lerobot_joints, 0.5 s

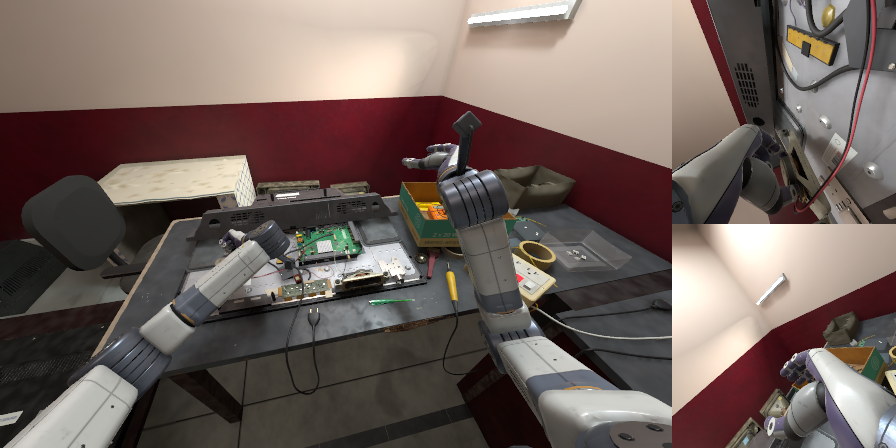R joints 36 30 -7 133 -3 -90 105, 583 -304 380, 92 28 -25, 32 -94 11, 61, tips 15 9 124, 21 84 126, 4 85 125, -12 85 122, -27 91 109. L joints 52 15 -57 83 -11 -110 12, 624 216 89, -11 83 -55, -99 -4 13, 23, tips 15 -19 124, 16 -70 125, 6 -45 63, -10 -41 57, -22 -42 51. Torso joints 619. Base. Camera 134 -17 582, 76 -15 -63, -19 -98 0
{"right_j1.pos": 35.7, "right_j2.pos": 29.9, "right_j3.pos": -7.4, "right_j4.pos": 132.7, "right_j5.pos": -3.3, "right_j6.pos": -89.9, "right_j7.pos": 105.1, "right_grip.pos": 64, "right_thumb_x.pos": 15.1, "right_thumb_y.pos": 8.6, "right_thumb_z.pos": 124.3, "right_index_x.pos": 21.0, "right_index_y.pos": 84.1, "right_index_z.pos": 125.6, "right_middle_x.pos": 4.0, "right_middle_y.pos": 85.3, "right_middle_z.pos": 125.3, "right_ring_x.pos": -12.5, "right_ring_y.pos": 85.3, "right_ring_z.pos": 121.7, "right_little_x.pos": -27.3, "right_little_y.pos": 90.6, "right_little_z.pos": 108.7, "left_j1.pos": 52.0, "left_j2.pos": 15.4, "left_j3.pos": -56.8, "left_j4.pos": 83.4, "left_j5.pos": -11.0, "left_j6.pos": -110.0, "left_j7.pos": 11.8, "left_grip.pos": 24, "left_thumb_x.pos": 15.1, "left_thumb_y.pos": -19.3, "left_thumb_z.pos": 124.1, "left_index_x.pos": 15.5, "left_index_y.pos": -69.9, "left_index_z.pos": 125.4, "left_middle_x.pos": 6.3, "left_middle_y.pos": -44.6, "left_middle_z.pos": 63.2, "left_ring_x.pos": -10.3, "left_ring_y.pos": -41.4, "left_ring_z.pos": 56.7, "left_little_x.pos": -21.8, "left_little_y.pos": -41.7, "left_little_z.pos": 51.3, "t1.pos": 619.1, "forward.pos": 0.0, "left.pos": 0.0, "turn_left.pos": 0.0}

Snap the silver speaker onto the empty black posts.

{"right_j1.pos": 34.0, "right_j2.pos": 33.4, "right_j3.pos": -12.4, "right_j4.pos": 134.6, "right_j5.pos": 0.2, "right_j6.pos": -87.6, "right_j7.pos": 98.7, "right_grip.pos": 23, "right_thumb_x.pos": 16.6, "right_thumb_y.pos": 41.8, "right_thumb_z.pos": 118.9, "right_index_x.pos": 21.0, "right_index_y.pos": 62.7, "right_index_z.pos": 123.0, "right_middle_x.pos": 4.0, "right_middle_y.pos": 70.4, "right_middle_z.pos": 123.8, "right_ring_x.pos": -12.5, "right_ring_y.pos": 77.9, "right_ring_z.pos": 121.7, "right_little_x.pos": -27.3, "right_little_y.pos": 80.2, "right_little_z.pos": 108.8, "left_j1.pos": 53.4, "left_j2.pos": 20.0, "left_j3.pos": -53.3, "left_j4.pos": 90.9, "left_j5.pos": 4.1, "left_j6.pos": -107.4, "left_j7.pos": -5.0, "left_grip.pos": 9, "left_thumb_x.pos": 18.9, "left_thumb_y.pos": -60.0, "left_thumb_z.pos": 108.4, "left_index_x.pos": 21.3, "left_index_y.pos": -29.7, "left_index_z.pos": 106.4, "left_middle_x.pos": 6.3, "left_middle_y.pos": -44.6, "left_middle_z.pos": 63.0, "left_ring_x.pos": -10.5, "left_ring_y.pos": -41.7, "left_ring_z.pos": 56.6, "left_little_x.pos": -21.2, "left_little_y.pos": -40.9, "left_little_z.pos": 51.9, "t1.pos": 618.6, "forward.pos": 0.0, "left.pos": 0.0, "turn_left.pos": 0.0}
